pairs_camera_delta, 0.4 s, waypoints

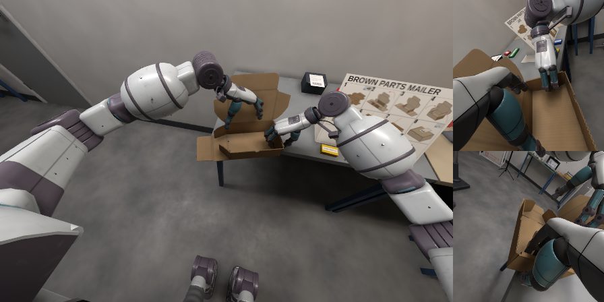R 233 -33 682, -3 53 85, -99 -14 5, 38, tips 21 28 153, 30 86 155, 6 88 154. L 73 -128 634, 7 62 78, -92 35 -20, 119, tips 21 18 149, 29 -130 153, 6 -135 152. Base. Camera 1380, 0 -54 -84

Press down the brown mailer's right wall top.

R: position x=+0 y=+1 z=+1 rotation rx=-0.1 ry=+0.0 rz=+0.0 grip=+26 thumb thumb_x=+0 thumb_y=-13 thumb_z=+0 index index_x=+0 index_y=+15 index_z=+0 middle middle_x=+0 middle_y=+13 middle_z=+0 | L: position x=-75 y=-2 z=+13 rotation rx=-5.4 ry=-12.8 rz=-28.4 grip=-1 thumb thumb_x=+0 thumb_y=+0 thumb_z=+1 index index_x=+1 index_y=-4 index_z=-1 middle middle_x=+0 middle_y=-1 middle_z=+0 | base forward=+0 left=+0 turn_left=+0.0
